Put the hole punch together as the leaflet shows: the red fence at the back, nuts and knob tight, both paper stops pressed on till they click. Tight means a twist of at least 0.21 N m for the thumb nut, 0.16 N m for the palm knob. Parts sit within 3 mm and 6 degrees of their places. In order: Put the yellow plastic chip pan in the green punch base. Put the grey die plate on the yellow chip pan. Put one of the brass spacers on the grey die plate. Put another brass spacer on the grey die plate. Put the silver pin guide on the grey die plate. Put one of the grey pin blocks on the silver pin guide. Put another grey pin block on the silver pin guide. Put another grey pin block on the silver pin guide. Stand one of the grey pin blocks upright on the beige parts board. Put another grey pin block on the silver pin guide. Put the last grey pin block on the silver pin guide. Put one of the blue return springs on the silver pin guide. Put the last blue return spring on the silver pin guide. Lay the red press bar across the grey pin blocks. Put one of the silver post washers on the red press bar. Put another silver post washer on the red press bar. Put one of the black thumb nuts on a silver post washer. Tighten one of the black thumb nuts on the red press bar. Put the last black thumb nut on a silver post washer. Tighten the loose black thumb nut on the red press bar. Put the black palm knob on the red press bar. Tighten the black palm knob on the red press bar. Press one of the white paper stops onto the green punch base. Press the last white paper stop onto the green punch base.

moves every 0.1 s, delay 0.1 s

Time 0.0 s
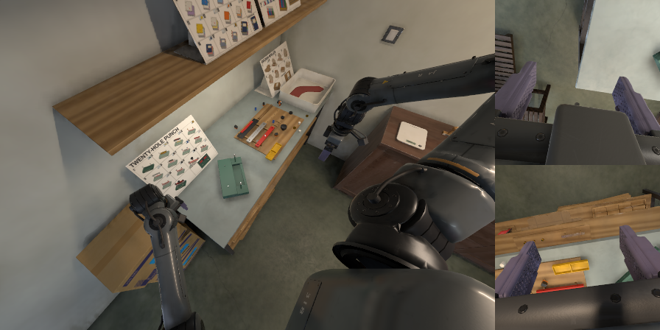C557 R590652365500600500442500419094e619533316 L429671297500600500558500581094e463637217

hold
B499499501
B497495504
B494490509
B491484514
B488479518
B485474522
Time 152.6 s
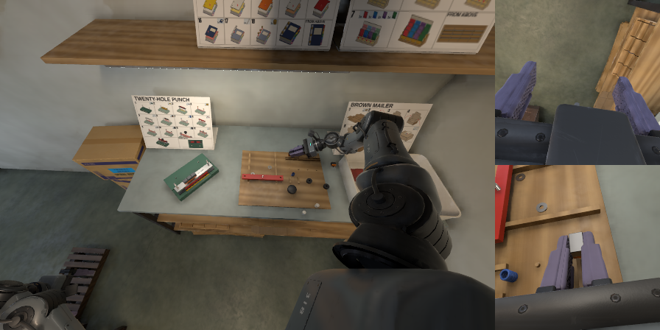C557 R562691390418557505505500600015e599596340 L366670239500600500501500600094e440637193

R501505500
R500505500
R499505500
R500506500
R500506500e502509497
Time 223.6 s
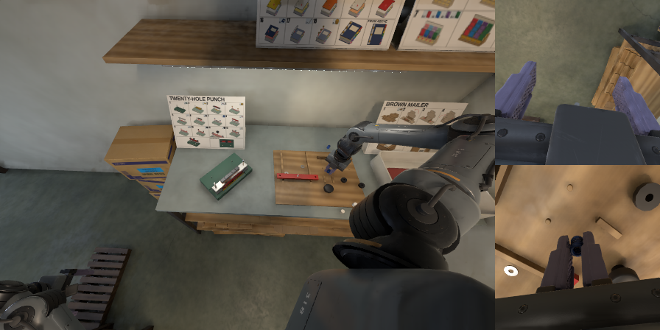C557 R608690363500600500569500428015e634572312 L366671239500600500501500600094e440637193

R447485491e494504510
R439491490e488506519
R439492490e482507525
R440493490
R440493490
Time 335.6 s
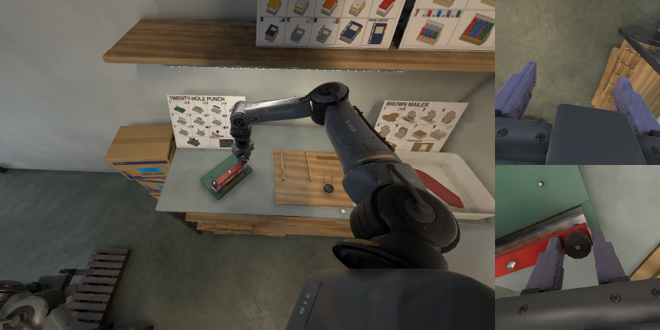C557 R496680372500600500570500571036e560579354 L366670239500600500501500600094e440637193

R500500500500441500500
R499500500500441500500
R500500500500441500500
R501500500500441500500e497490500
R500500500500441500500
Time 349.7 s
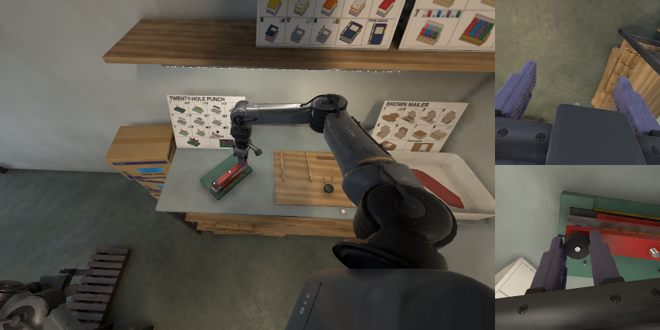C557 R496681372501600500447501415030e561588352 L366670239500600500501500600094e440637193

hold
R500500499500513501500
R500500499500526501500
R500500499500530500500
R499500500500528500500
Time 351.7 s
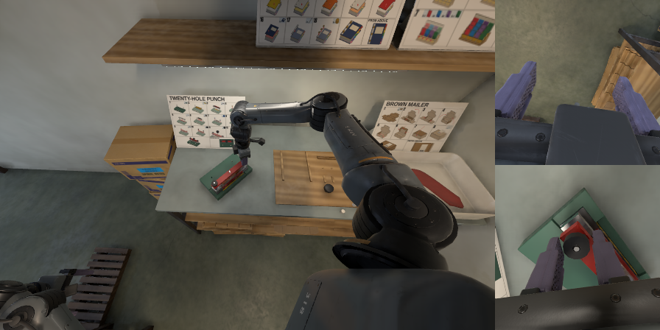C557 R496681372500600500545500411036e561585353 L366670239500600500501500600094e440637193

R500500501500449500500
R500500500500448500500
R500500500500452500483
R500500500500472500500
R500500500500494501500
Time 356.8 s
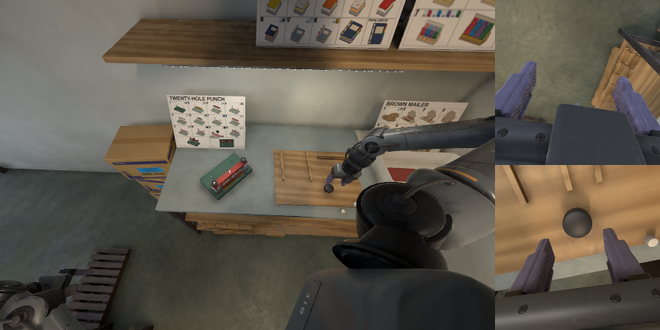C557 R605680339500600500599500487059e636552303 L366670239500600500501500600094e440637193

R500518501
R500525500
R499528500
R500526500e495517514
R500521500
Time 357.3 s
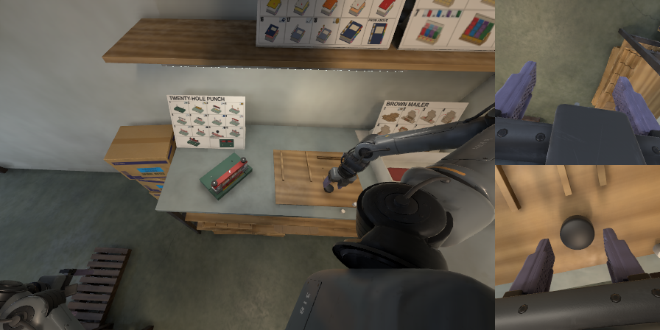C557 R605692339500600500599500487059e633560311 L366670239500600500501500600094e440637193

R500515500
R500510500
R501505500500500499500
hold
hold
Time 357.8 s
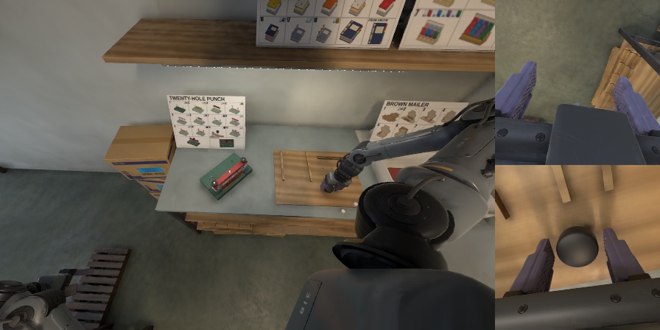C557 R605698339500600500599500487059e631562315 L366670239500600500501500600094e440637193

R500500500500500500460
R500500500500500500460
R499500500500500500460
R499500500500500500460
R500500500500500500490
R500500500500500500490
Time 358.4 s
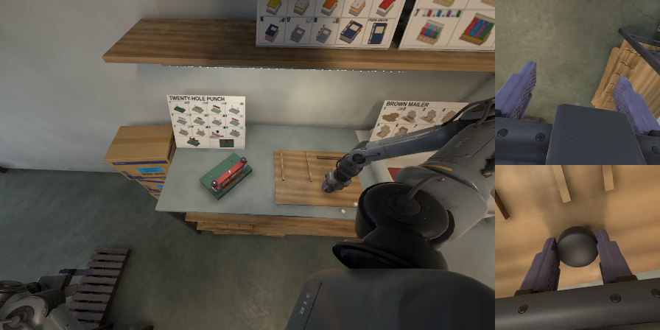C557 R605698339501600500599499487044e631562315 L366670239500600500501500600094e440637193

R500500500500500500490
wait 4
R500488500
R498475501500498501500
R491466502500493500500e507484484
R478463503500485500500e503486490
R459472505500473500500e495493507
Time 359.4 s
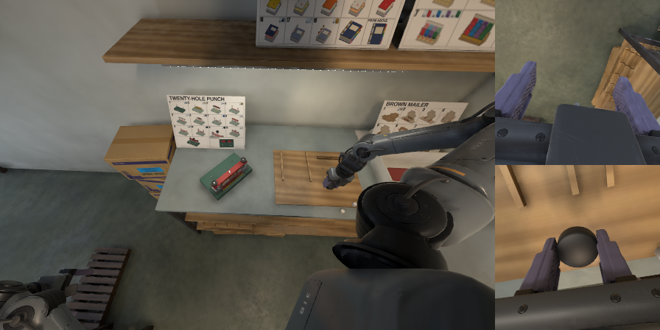C557 R600685340500600501600500499044e634556309 L366671239500600500501500600094e440637193

R445484507499464500500e486505525
R438490508499459500500e481514533
R438491508500458500500
R438491508500459500500
R438491508500459500500
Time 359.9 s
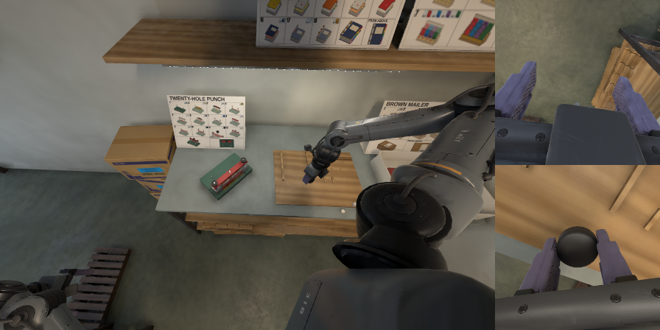C557 R568678344500600500574500567044e623562326 L366670239500600500501500600094e440637193

R438491508500459500500
R439492508500459500500
R439491508500459500500
R438491508500459500500
R438491508500459500500
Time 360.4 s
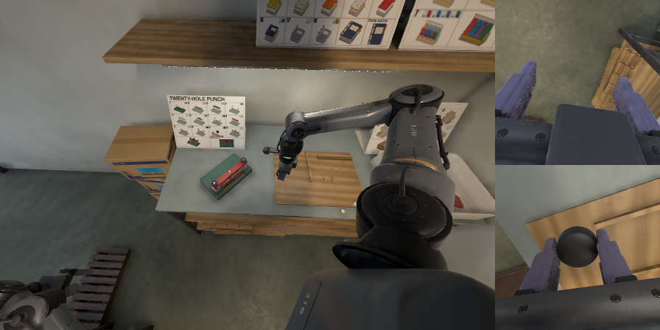C557 R534673349500600500504500600044e601576343 L366670239500600500501500600094e440637193

R439491508500459500500e446516522
R439492508500459500500
R438492509500459500500e441503515
R439495507500459500500e440494511
R441496508501460501500e440484507
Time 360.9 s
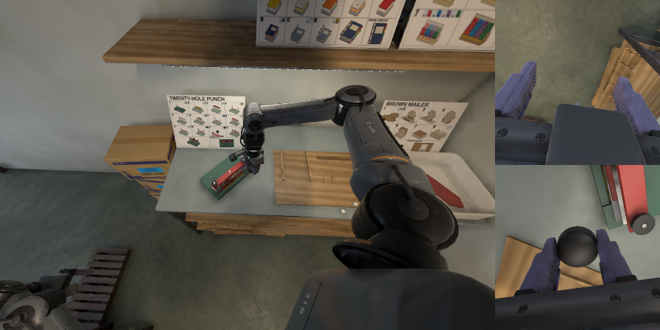C557 R500669354500600499432501573044e569580353 L366670239500600500501500600094e440637193

R449498507500465501500e446481503
R459499506500472501500e457482499
R471500504501480500500e467486497
R482500502501487500500e479489498
R492500501500494500500e490495498
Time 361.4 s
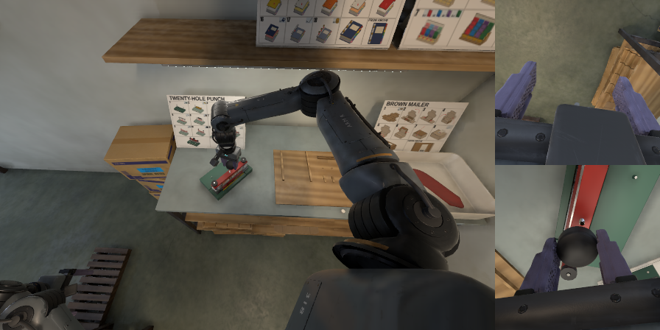C557 R480668357500600500406500533044e547571353 L366670239500600500501500600094e440637193

Re498498500
R500501500
hold
hold
R500501499
R500504498
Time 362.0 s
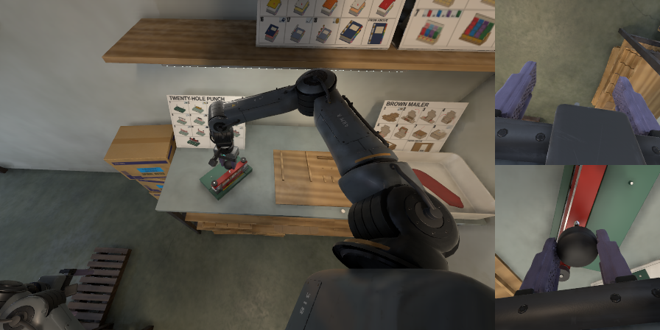C557 R479668357500600500405500532044e546571353 L366670239500600500501500600094e440637193

R499505498
R499504498500499501500
R499504498
R500505499
R500505499
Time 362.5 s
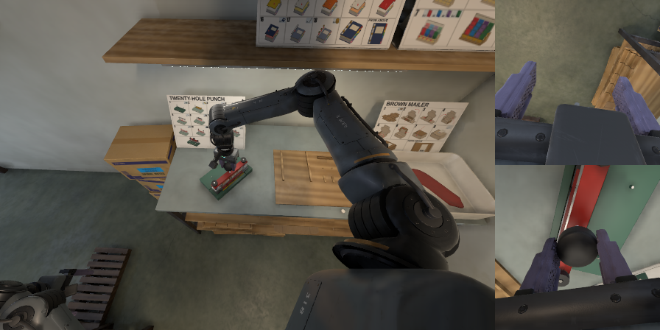C557 R479671356499600500405499531044e546572353 L366670239500600500501500600094e440637193

R500504499
R500505499
R500505500
R500505500
R500505501
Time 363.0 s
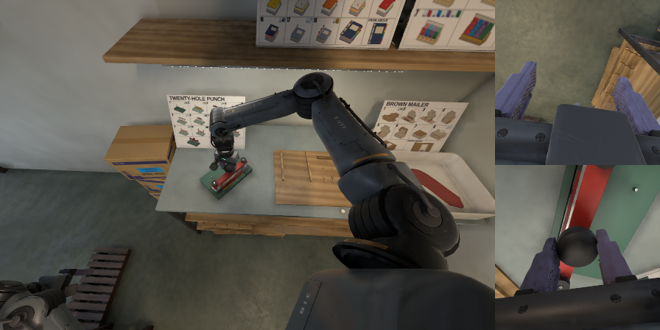C557 R479674355499600500405499531044e546573353 L366670239500600500501500600094e440637193

R500505501
R500504500
R500500500
hold
hold
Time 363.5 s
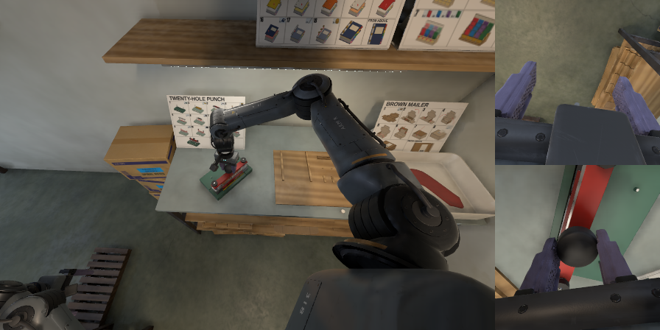C557 R479675355499600500405499531044e545574353 L366670239500600500501500600094e440637193

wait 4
R499500499
hold
R500501499
R500501500
R500501501
hold
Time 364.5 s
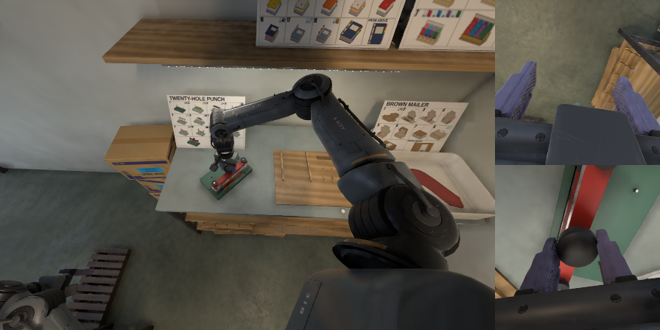C557 R479675355499600500405499531044e545574353 L366670239500600500501500600094e440637193

hold
R499501500
R499501499
hold
R500501498
R501501498
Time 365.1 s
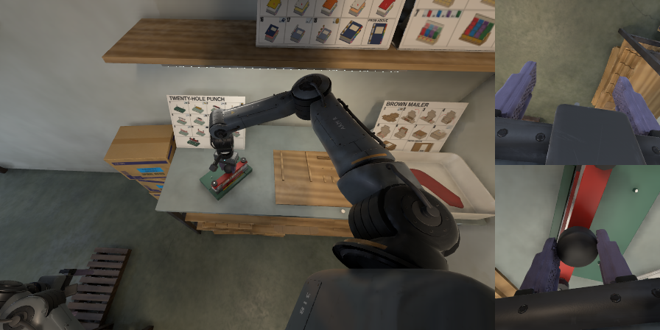C557 R478675355499600500405499531044e545574352 L366670239500600500501500600094e440637193

R502501499
R502501500
R502501501
R501502501
R500503501
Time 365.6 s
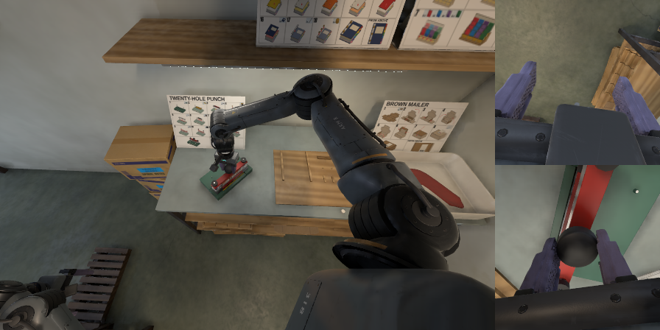C557 R479675355499600500405499531044e546574353 L366670239500600500501500600094e440637193

hold
hold
R500501500
R500500500
hold
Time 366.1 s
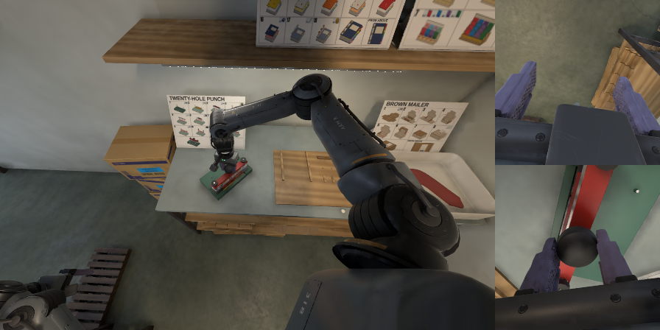C557 R479675355499600500405499531044e545574353 L366670239500600500501500600094e440637193

R500501501
R499501500
R498501500
R498501501
R499501502
R501501501
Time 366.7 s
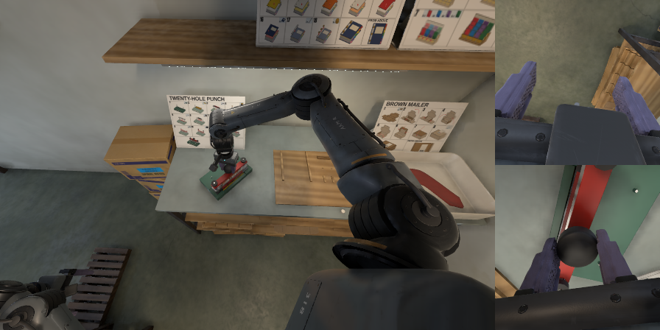C557 R478675355499600500405500531044e545574352 L366670239500600500501500600094e440637193

R502501501
R503501500
R503501498
hold
R500501497
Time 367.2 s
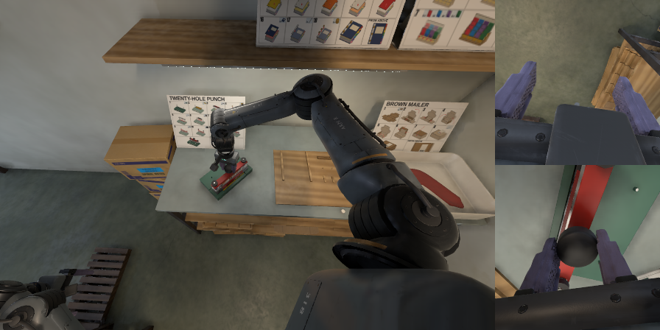C557 R479675355499600500405499531044e546574353 L366670239500600500501500600094e440637193

R499501497
R498501497
R498502498
R499503499
hold
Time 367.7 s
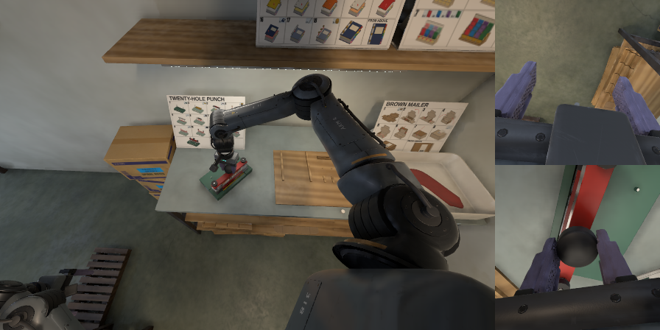C557 R479675355500600500405500531044e545574352 L366670239500600500501500600094e440637193

hold
R499501499
hold
hold
R499501499
R499502499
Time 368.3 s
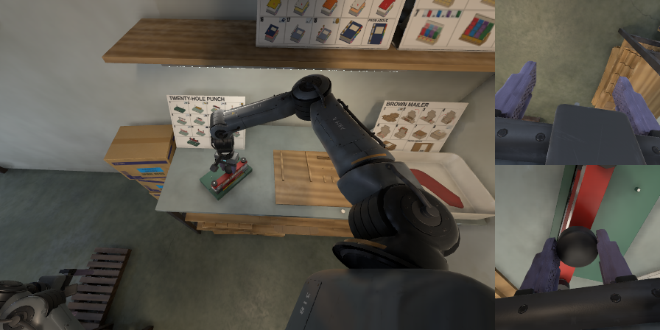C557 R479676356500600500405500531044e545574352 L366670239500600500501500600094e440637193

R499503499
R499503499
hold
hold
R500500499
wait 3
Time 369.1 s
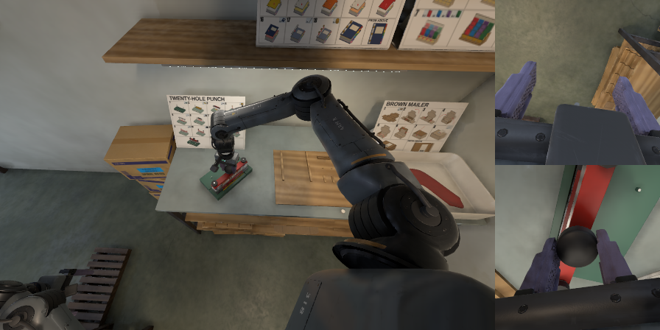C557 R479676356499600500405499531044e545575353 L366670239500600500501500600094e440637193

R500500500
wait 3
R499501499500525500504
R499502499500550500500
R499502499499558500500
R500502499499558500500
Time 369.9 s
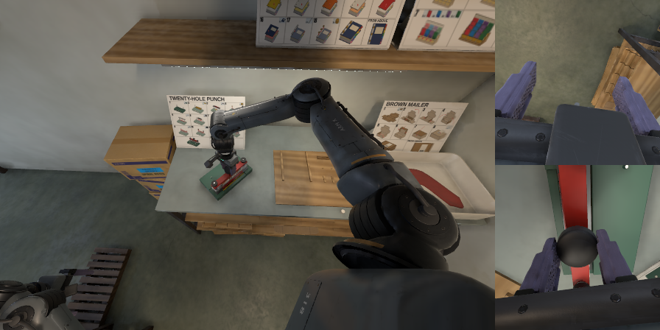C557 R479676356499600500438500579044e546578352 L366670239500600500501500600094e440637193

R500502499500558500500
R500502498500559500500
R500502498500559500500e502506499
R500502498500559500500
R499501498499559500500
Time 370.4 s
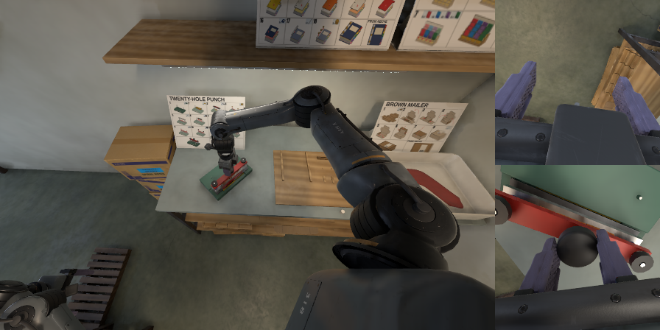C557 R479677356500600501543499590044e547583352 L366671239500600500501500600094e440637193

R500501497499558500500
R499501497500558500500e498499500
R499501497499559500500
R499501497499559501500e498497501
R499501497500559500500
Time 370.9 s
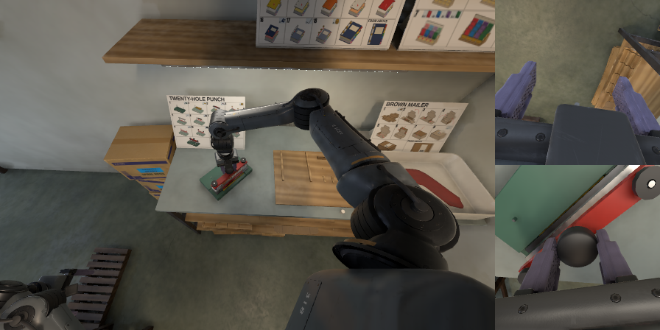C557 R479676356501600501600499501044e547582352 L366670239500600500501500600094e440637193

R499501497500558500500e500503499
R499501497499558501500e500498500
R499501497499558501500
R499501497500559501500e501502500
R499501497500559501500e501499500
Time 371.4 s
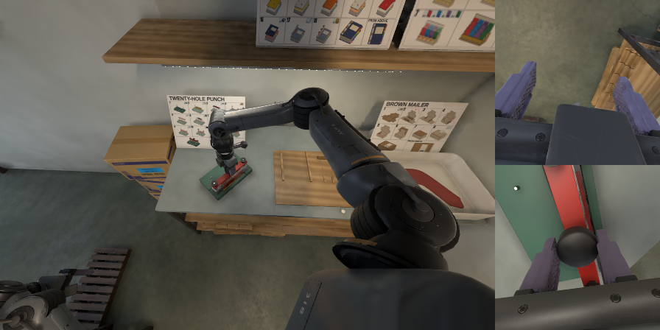C557 R479677356501600500545500411044e547583352 L366670239500600500501500600094e440637193

R499501497500559501500
R498501497500559501500e501502500
R498501497500559500500e499498500
R498501497500558500500
R498501497500554500500
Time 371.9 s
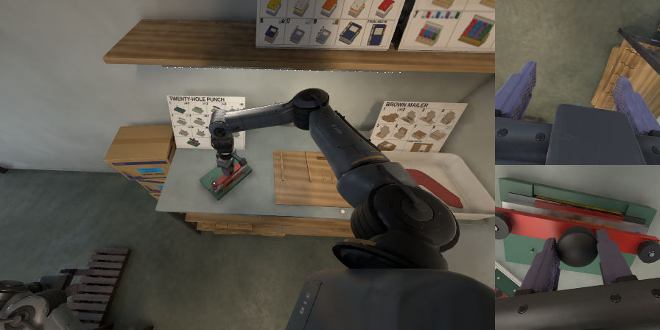C557 R479677356501600499440500420044e547584352 L366671239500600500501500600094e440637193

R498501497500534500500e501502500
R498501497500512500500
hold
hold
R499500499500500500500
